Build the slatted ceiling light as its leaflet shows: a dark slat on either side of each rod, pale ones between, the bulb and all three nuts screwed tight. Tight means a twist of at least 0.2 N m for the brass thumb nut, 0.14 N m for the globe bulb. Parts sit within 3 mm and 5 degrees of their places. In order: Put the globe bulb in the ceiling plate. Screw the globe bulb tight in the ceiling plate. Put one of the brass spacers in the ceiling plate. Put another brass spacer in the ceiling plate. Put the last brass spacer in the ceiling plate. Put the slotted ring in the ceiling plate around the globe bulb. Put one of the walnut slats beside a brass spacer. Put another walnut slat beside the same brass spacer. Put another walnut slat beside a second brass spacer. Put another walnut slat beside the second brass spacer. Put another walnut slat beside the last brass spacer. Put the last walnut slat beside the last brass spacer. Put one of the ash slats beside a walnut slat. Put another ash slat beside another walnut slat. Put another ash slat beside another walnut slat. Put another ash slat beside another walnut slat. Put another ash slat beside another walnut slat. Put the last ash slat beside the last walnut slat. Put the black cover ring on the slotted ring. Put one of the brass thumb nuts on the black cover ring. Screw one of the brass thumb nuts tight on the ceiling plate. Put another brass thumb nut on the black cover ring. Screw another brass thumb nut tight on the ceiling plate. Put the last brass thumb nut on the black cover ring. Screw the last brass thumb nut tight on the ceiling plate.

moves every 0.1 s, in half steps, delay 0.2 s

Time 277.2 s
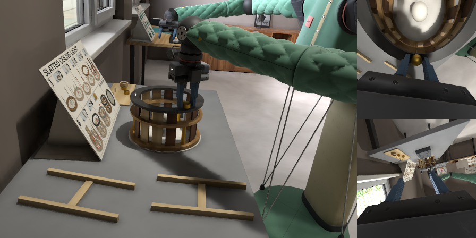C524 R487573683492542410600499490066e615527757 L510588472500600499590500544034e603537385

hold
hold
L501498498502508501500
L501498498502546501500
L501498498500586500500e490494503
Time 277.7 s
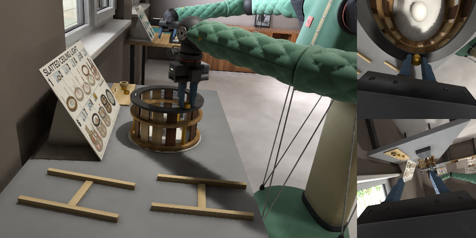C524 R487573683492542410600499490066e615527757 L510588472500600500590500544025e603537385

L501498498500610500500
L501498498500612500500
L501498498500612500500e490496503
L501498498500614500500
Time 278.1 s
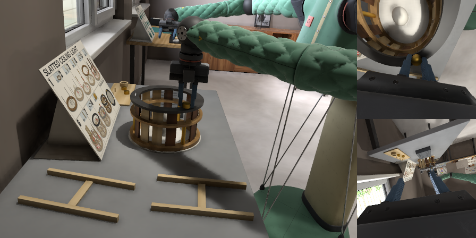C524 R487573683492542410600499490066e614527757 L511588472500600500599500483025e603536385

L501498498500616500500
L501498498500616500500e490492503
L501498498500616500500
L501498498500614500500
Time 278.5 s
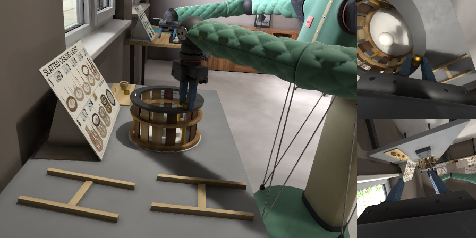C524 R487573683492542410600499490066e614527757 L511588472500600500555500416025e603535385

L501498498500614500500
L501498498500612500500
L500498500500614500500e487496506
L500498500500614500500
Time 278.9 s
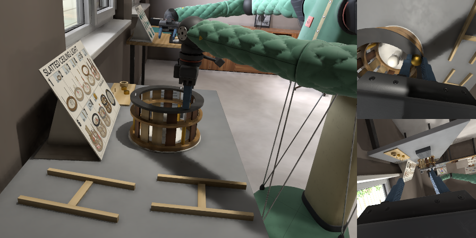C524 R487573683492542410600499490066e614527757 L511588472500600500476500403025e603533385

L500498500500616500500
L500498500502614501500e490492503
L500498500502614501500
L500498500500614500500
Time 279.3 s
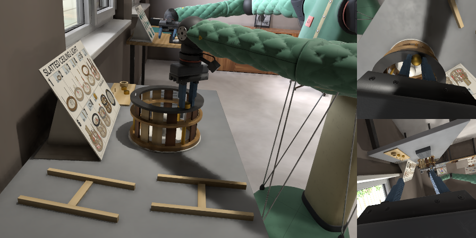C524 R487573683492542410600499490066e614527757 L511588472500600499412500452025e602532385

L500498500500614500500
L502498501503614499500
L502498501503616499500e493494502
L502498501502614501500
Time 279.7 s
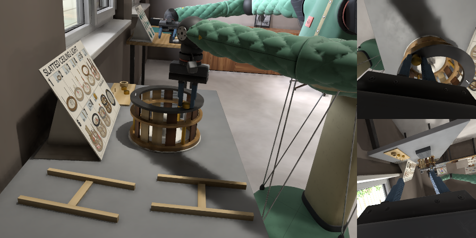C524 R487573683492542410600499490066e614527757 L510588472500600499405500531025e602531385

L502498501500614500500
L503498499502616501500
L503498499502616501500e490494505
L503498499502614501500
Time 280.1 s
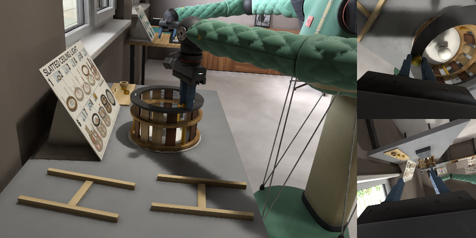C524 R487573683492542410600499490066e615527757 L510588472500600500458501591025e602529385

L503498499500612500500
L503498499500606500500
L503498499502568501500
L503498499502528501500
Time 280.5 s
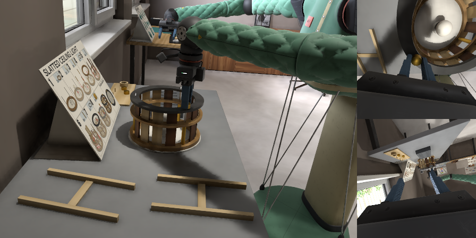C524 R487573683492542410600499490066e615527757 L510588472500600500537500593025e602528384

hold
hold
L503498499500500500510
L503498499500500500509
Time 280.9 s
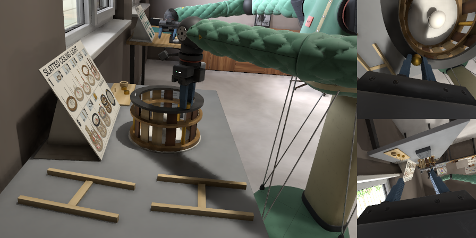C524 R487573683492542410600499490066e615527757 L510588472500600500556500583025e602528384

hold
hold
L501498498500492500500
L501498498500454500500e490502505
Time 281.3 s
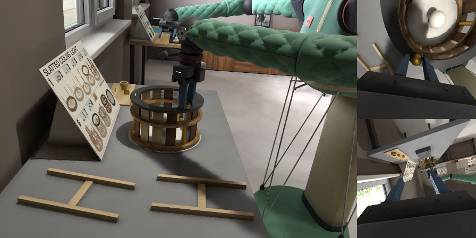C524 R487573683492542410600499490066e615527757 L511588472500600500556500583034e602528384

L503498499500412500500
L503498499500392500500
L503498499500386500500e492506504
L501498496500384500500
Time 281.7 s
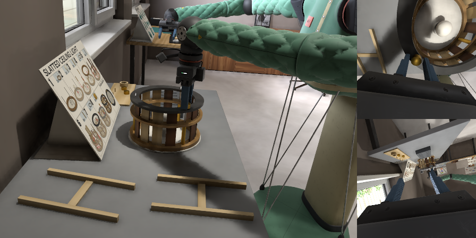C524 R487573683492542410600499490066e615527757 L510588472500600500518500598034e602528384

L501496496500388500500
L503498499500386500500
L503498499500388500500e489504507
L503500499500386500500
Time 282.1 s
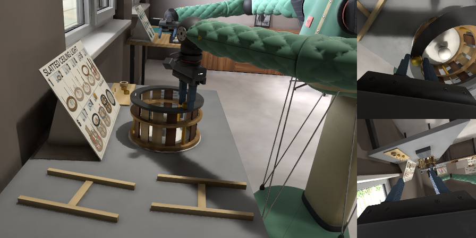C524 R487573683492542410600499490066e615527757 L510588472500600500440500580034e602530384

L501498498500386500500
L503498499498386499500
L503496499498386499500
L503498499499388502500e492508505
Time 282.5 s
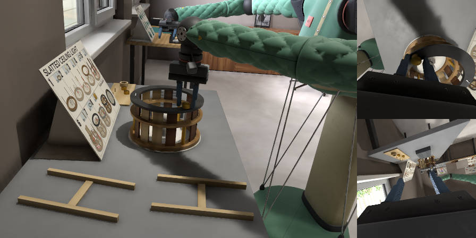C524 R487573683492542410600499490066e615527757 L510588472500600500401500510034e602530384

L503500499500384500500
L503498499500386500500
L503498499500388500500e492504504
L501496498500386500500
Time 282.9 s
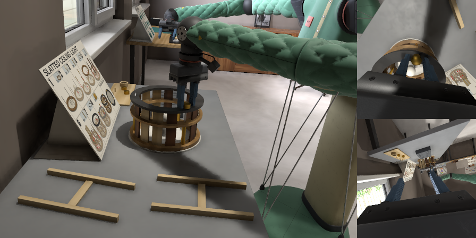C524 R487573683492542410600499490066e615527757 L510588472500600500425500434034e602532385

L501496498500386500500
L503498499500388500500
L503498499500386500500
L503500499500384500500e492508505
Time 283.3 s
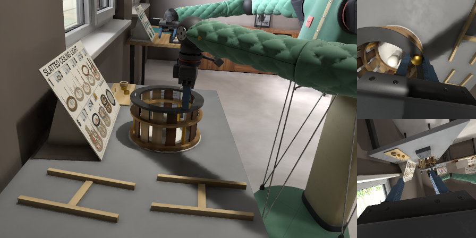C524 R487573683492542410600499490066e615527757 L510588472500600500497500400034e602533385

L503498499499386502500
L503498499499388502500
L503498499500388500500
L501498498500388500500e489508507
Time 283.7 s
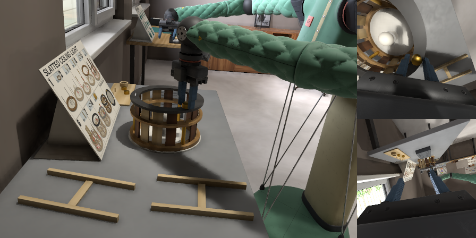C524 R487573683492542410600499490066e615527757 L510588472500600500572500431034e603534385

L501498498500386500500
L503498497500388500500
L503498497500396500500
L503498499500430500500
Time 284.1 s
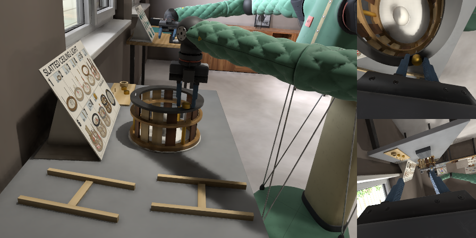C524 R487573683492542410600499490066e615527757 L510588472500600500600500504034e603536385

L503498499500474500500
hold
L501498498499500502466
Le490494503
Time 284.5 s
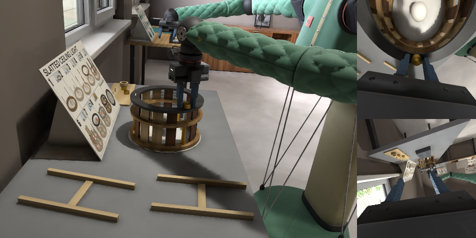C524 R487573683492542410600499490066e615527757 L511588472500600500590500544034e603538385

L503498499
hold
L501498496500508500500
L501498496500546500500
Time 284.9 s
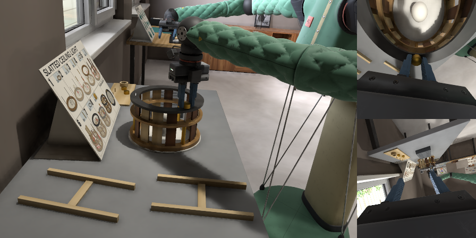C524 R487573683492542410600499490066e615527757 L510588472500600500590500544025e603536385

L501498496500588500500
L501498496500610500500
L501498498500612500500
L501498498500614500500e488492504
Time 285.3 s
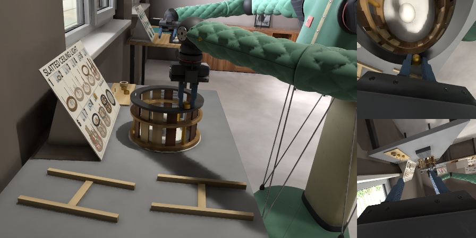C524 R487573683492542410600499490066e615527757 L511588472500600500600500504025e603536385

L501498498500618500500
L501498498500618500500
L501498498500614500500
L501498498500616500500e490492503
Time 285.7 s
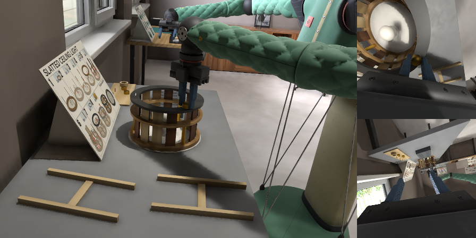C524 R487573683492542410600499490066e614527757 L511588472500600500571500430025e603535385

L501498498500616500500
L499498497500616500500
L501498498500614500500
L500498500500614500500
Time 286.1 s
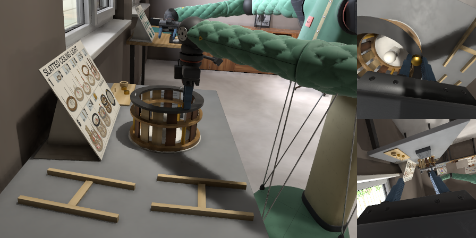C524 R487573683492542410600499490066e614527757 L511588472500600500497500400025e603533385

L500498500502616501500e490496505
L500498500502616501500
L500498500502616501500
L500498500500614500500e488492504
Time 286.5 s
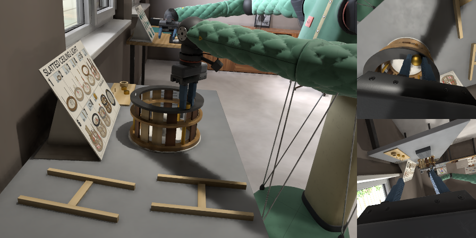C524 R487573683492542410600499490066e614527757 L511588472500600500424500435025e602532385

L500498500500614500500
L500498500501614498500
L502498501503614499500
L502498501502618501500
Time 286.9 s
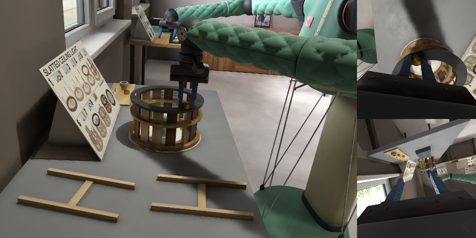C524 R487573683492542410600499490066e614527757 L511588471500600499400500510025e602530384

L502498501502618501500e490494505
L502498501502614501500
L502498501502614501500
L502498501502616501500
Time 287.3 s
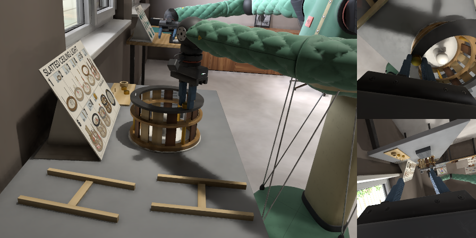C524 R487573683492542410600499490066e615527757 L510588472500600500440500580025e602530385

L503498499502612501500e490494505
L503496499502612501500
L503496499503608499500
L503496499501570498500
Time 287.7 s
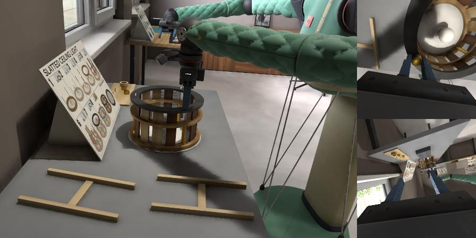C524 R487573683492542410600499490066e615527757 L510588472500600500518500598025e602529384

L503496499500528500500
hold
hold
L503496499500500500510
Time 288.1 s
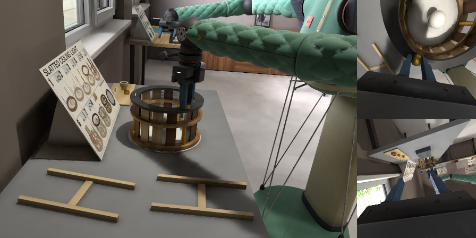C524 R487573683492542410600499490066e615527757 L510588472500600500556500583025e602528384

L503496499500500500509
hold
hold
L501498496500492500500
L501500496500454500500
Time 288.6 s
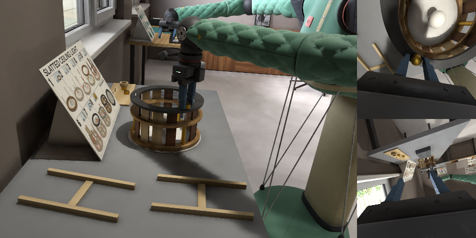C524 R487573683492542410600499490066e615527757 L510588472500600500556500583034e602528384

L503500499500412500500e492504504
L503498499500392500500
L503496499499386502500
L503498499499388502500
